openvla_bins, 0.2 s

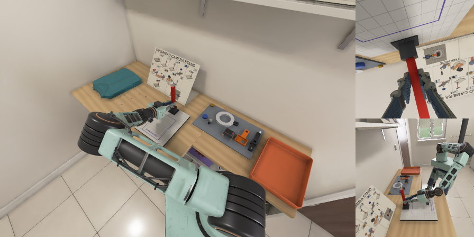R -37 -100 918, 57 -35 74, -80 -47 39, 19. Base. Camera 752, 0 -63 -77

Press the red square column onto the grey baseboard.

128 128 129 128 126 128 1 128 128 128
